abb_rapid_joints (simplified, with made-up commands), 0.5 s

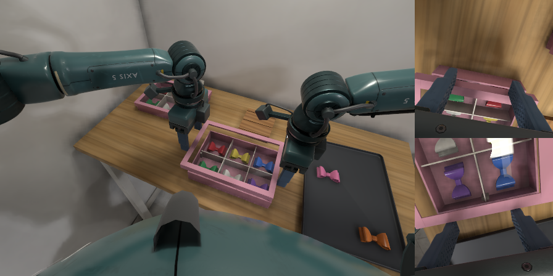R joints 104 57 -117 131 -94 74 -169, 334 -214 82, -1 0 -100, 88 -48 0, 68. L joints 88 13 -96 87 -92 84 -45, 456 -4 84, 0 1 -100, 87 -49 0, 68. Torso joints 365. Base. Head -6 50. Camera 106 -9 488, 64 -7 -77, -10 -99 0
T_ROB_R: MoveAbsJ [104.5,57.5,-117.5,130.8,-93.7,73.7,-169.2], v10, fine, tool0;
T_ROB_R: g_MoveTo 67.8;
T_ROB_L: MoveAbsJ [87.5,12.6,-95.5,86.9,-92.3,84.2,-45.1], v10, fine, tool0;
T_ROB_L: g_MoveTo 67.8;
Set_torso [364.9];
Set_base [0.0,0.0,0.0];
Set_head [-6.0,50.0];

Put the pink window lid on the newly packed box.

T_ROB_R: MoveAbsJ [104.8,58.9,-117.6,131.4,-93.9,74.0,-170.0], v20, fine, tool0;
T_ROB_L: MoveAbsJ [87.4,11.9,-95.3,87.2,-92.1,84.0,-44.6], v20, fine, tool0;
